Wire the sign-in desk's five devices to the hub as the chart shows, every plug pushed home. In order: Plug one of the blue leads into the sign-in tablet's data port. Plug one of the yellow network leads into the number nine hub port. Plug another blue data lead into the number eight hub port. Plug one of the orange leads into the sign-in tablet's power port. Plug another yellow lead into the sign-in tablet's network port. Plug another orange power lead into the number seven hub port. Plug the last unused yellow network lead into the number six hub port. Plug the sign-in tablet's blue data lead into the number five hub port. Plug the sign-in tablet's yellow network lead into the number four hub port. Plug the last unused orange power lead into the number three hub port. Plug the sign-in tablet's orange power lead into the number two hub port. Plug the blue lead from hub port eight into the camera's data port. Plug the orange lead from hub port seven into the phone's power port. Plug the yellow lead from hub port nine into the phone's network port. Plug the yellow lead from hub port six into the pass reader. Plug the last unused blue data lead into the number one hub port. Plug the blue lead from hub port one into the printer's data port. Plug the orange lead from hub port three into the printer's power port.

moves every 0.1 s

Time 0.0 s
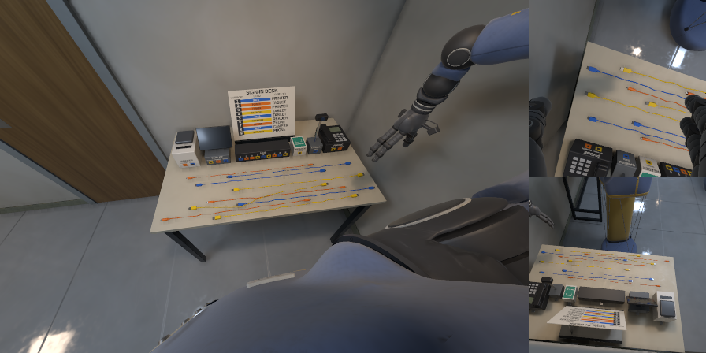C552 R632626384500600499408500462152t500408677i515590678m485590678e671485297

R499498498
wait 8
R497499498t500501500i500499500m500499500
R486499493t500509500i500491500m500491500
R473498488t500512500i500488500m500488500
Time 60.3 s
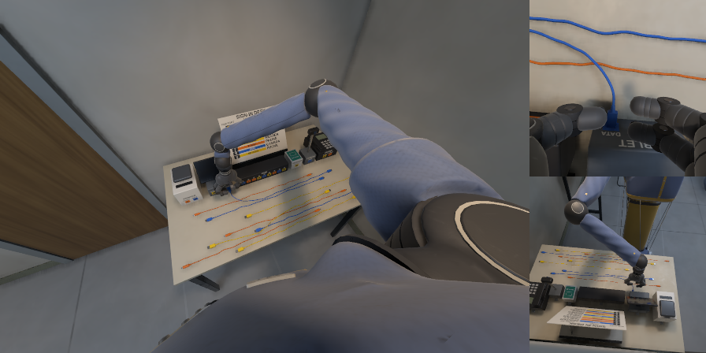C552 R451714390495600503410496456023t500477658i515522660m485522660e551578394

hold
R506493492500499499500t500498500i500501500m500501500
R512487485500496499500
R513487484501491500500
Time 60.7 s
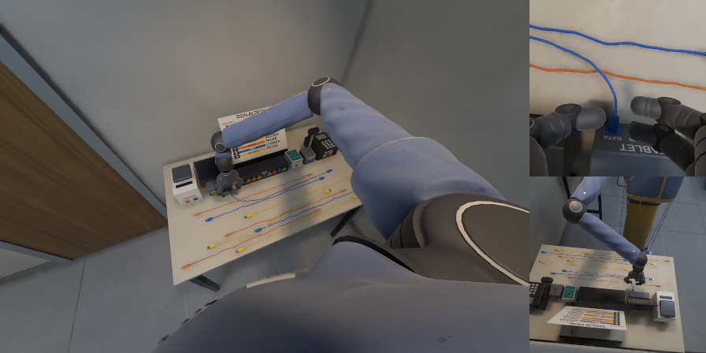C553 R455712386495600502412497453025t500475658i515523660m485523660e553576394

R511490486501486499500m500501500
R510491487500483498500
R509492488500482498500e503489502
R509493488500482499500e505488502
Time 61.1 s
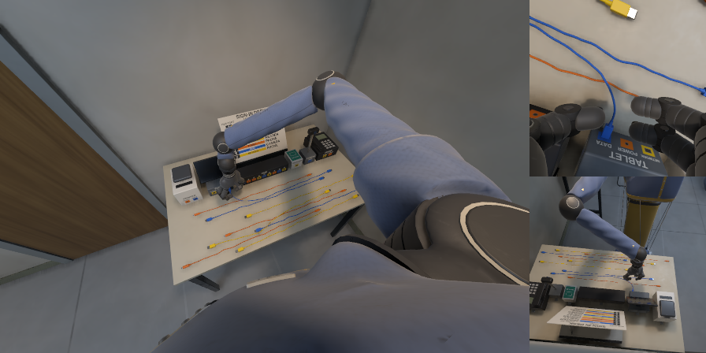C552 R459708382496600502427499432026t500475658i515523660m485523660e556571395

R510493487501483499500
R511493488501483499500
R512495487500483499500
R512497487501483499500
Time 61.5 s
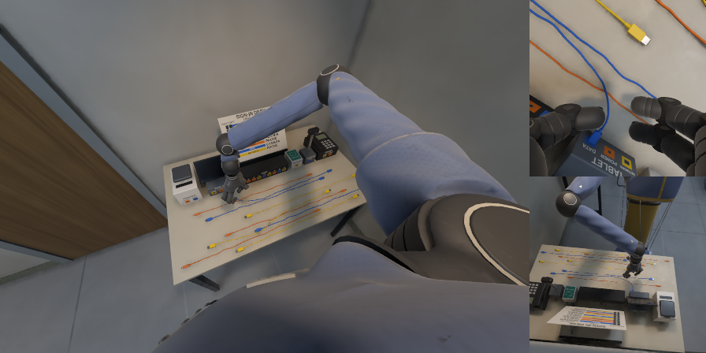C552 R464706377497600502447500415026t500475658i515523660m485524660e558567395

R511498488501483499500
R511499488501483499500
R512501488501483499500e505496500
R512503487501483499500e504497500
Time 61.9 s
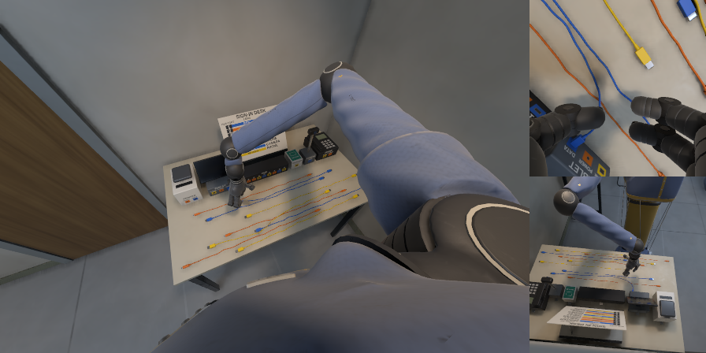C552 R470707372497600503471502404026t500475658i515523660m485524660e561565395

R511504488501483500500e507497500
R510506488501483500500e508500500
R510506489501483500500
R510508488501483500500
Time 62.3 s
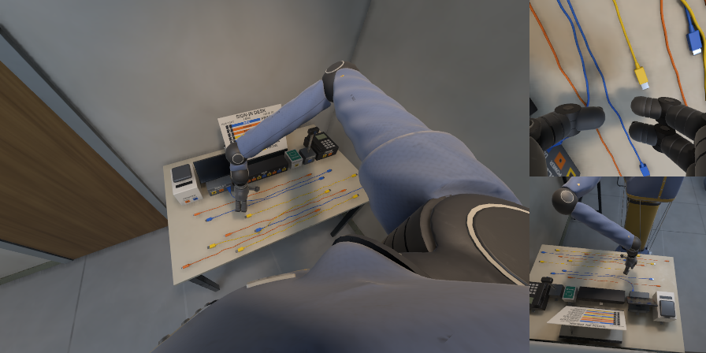C552 R474710367496600504497504400026t500475658i515523660m485524660e563565395

R509508489501483500500
R509510490501483499500
R509510490501483500500
R509510489501483500500e506504499
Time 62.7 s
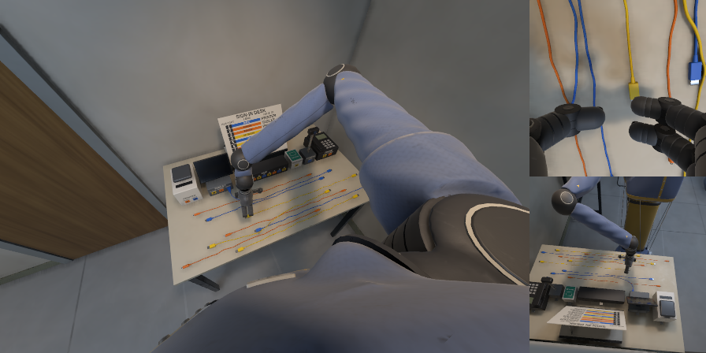C552 R479714363495600504523505403026t500475658i515523660m485524660e564567395

R509510490501483500500
R508510490501483501500e514512497
R508510491501484501500e521520495
R505506494501490501500e515514496
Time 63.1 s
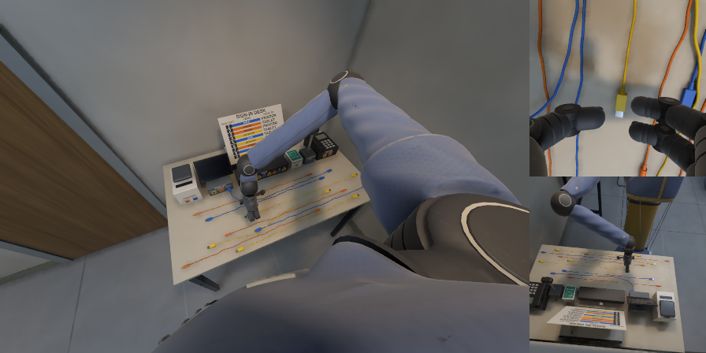C552 R482719360493600504546507411026t500475658i515523660m485524660e569571394

Re507505498
hold
hold
R499509499
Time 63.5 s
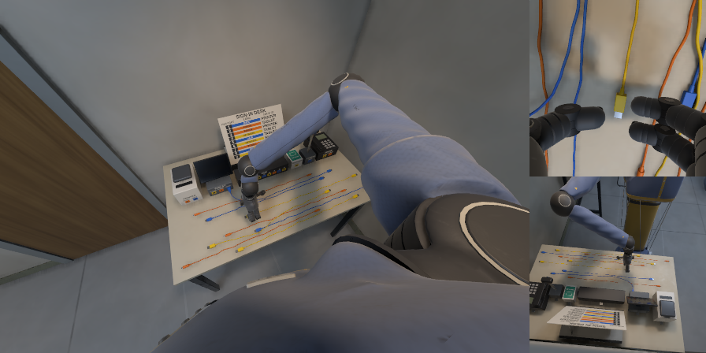C552 R482720360493600504547507412026t500475658i515523660m485524660e570573394

R500519500
R500523500
R500520501501499500500
R500517499
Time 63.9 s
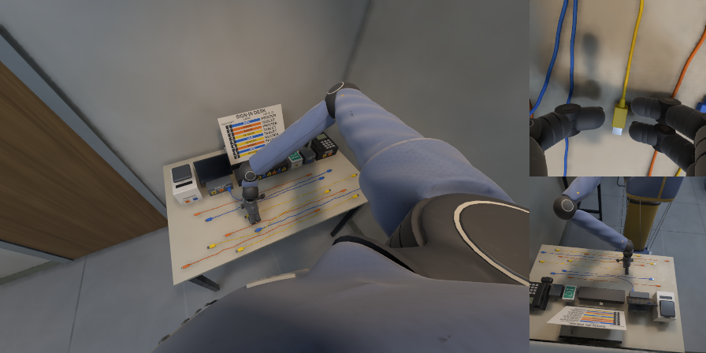C552 R482730360493600504547507412026t500475658i515523660m485524660e569579393

R499513499
R499509499
R499505498
R499504499i500501501
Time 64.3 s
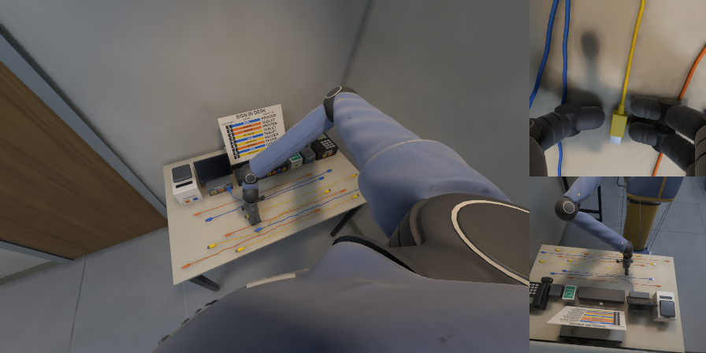C552 R482733360493600504548507412025t500475658i515522658m485523659e568582392

Ri500502502
Ri500503503
hold
Rt500504500i500499503m500497501
Rt500505500i500498502m500496501
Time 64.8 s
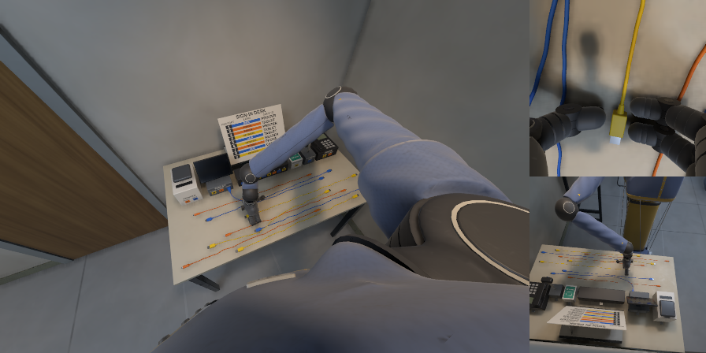C552 R482733360493600504548507412022t500477658i515521658m485522659e568582392

Rt500505500i500497502
Rt500504500i500497502m500496501
Rm500496501
Rt500503500i500498502m500496501
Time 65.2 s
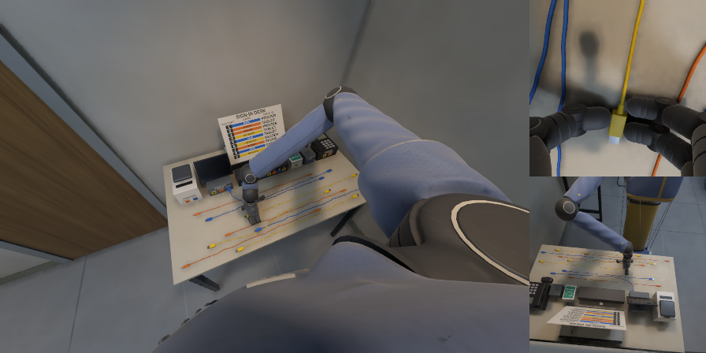C552 R482733360493600504548507412013t500482658i515518658m485517659e568582392

Rt500503500i500497502m500496501
Rt500498500m500502501
Ri500497502
Ri500497502
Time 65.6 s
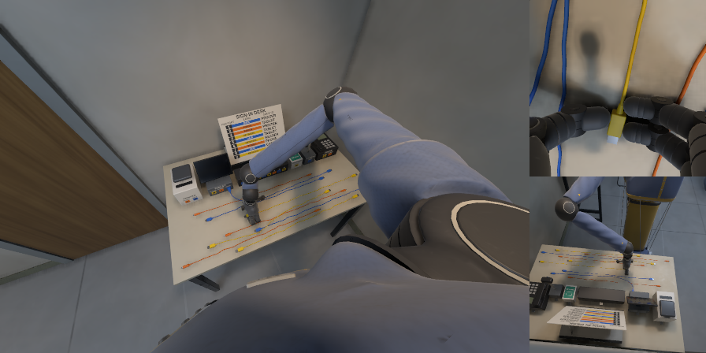C552 R482733360493600504547507412013t500480659i515514658m485516659e568582392

hold
Ri500498502
Ri500497502m500501501
hold
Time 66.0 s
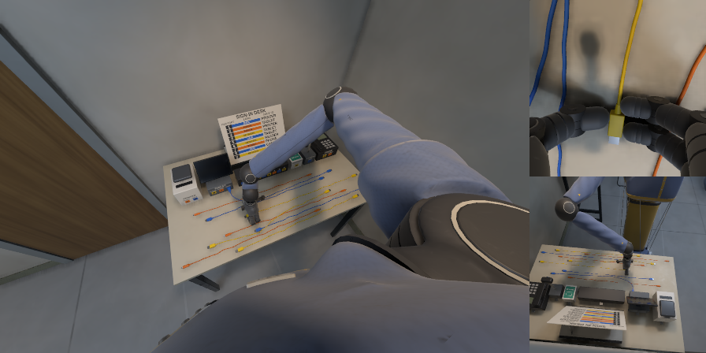C552 R482733360493600504547507412012t500480659i515511658m485517659e568582392

Rt500504499i500501501m500499500
Rt500511495i500496498m500494498
Rt500517491i500491496m500488495
Rt500517490i500489495m500487494
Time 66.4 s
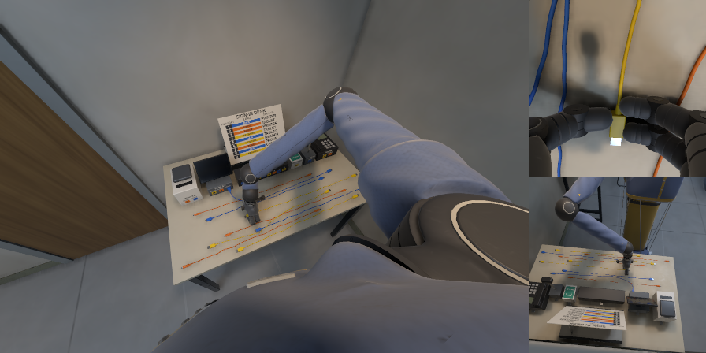C552 R482733360493600504547507412007t500484657i515511657m485516658e568582392

hold
hold
hold
Rm500487494
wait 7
R500498499
R500493499
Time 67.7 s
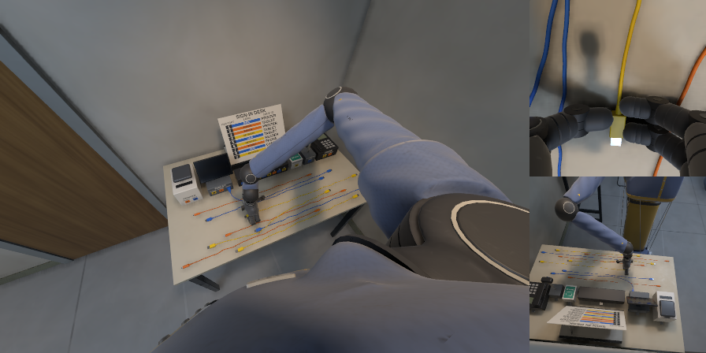C552 R482733360493600505548507412007t500484657i515511658m485516658e568582392

R499485499
R499479499e503485503
R500475498e503483503
R500474499e504482503
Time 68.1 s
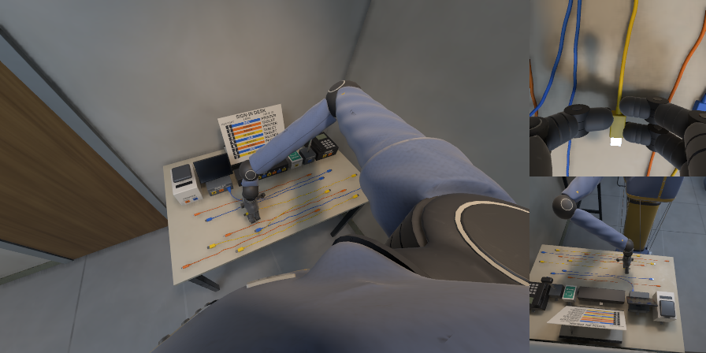C552 R482727360493600505547508412007t500484657i515511658m485516659e569577393

R500483498e502490501
R499494499
hold
hold
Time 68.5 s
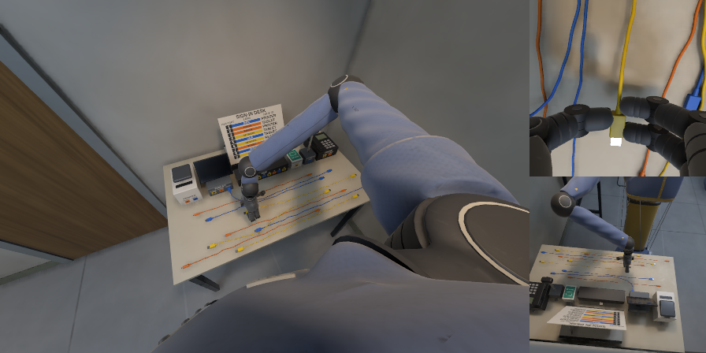C552 R482721360493600505547508412007t500484657i515511658m485516659e570574394

hold
R505489503500506499500
R510478508499511499500
R514472513499515499500t500516490i500488494m500486494
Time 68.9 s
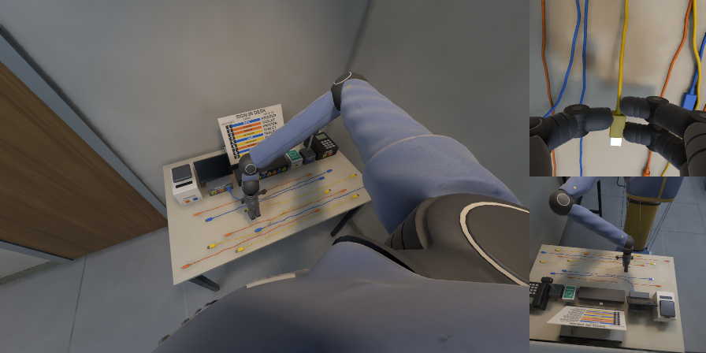C552 R484717362494600505540507409007t500484657i515511658m485516659e573571394

R518471517499517499500
R521473520499518499500e529481497
R524478522499518499500e530481496
R525483524499518499500
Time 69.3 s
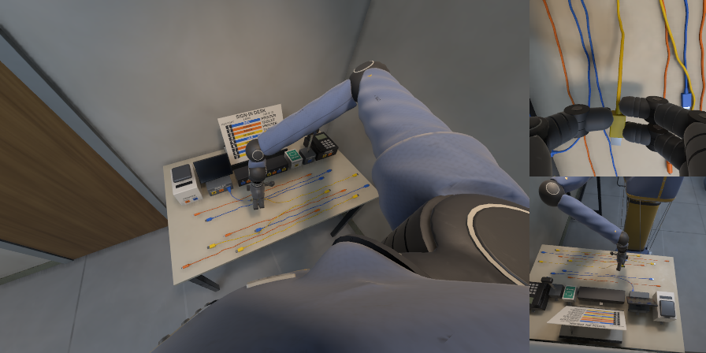C552 R493706371496600505514505401007t500484658i515511658m485516659e585563392

R526488525499518499500
R527492526499518499500
R529496527499518499500
R529498527499519499500e528496491
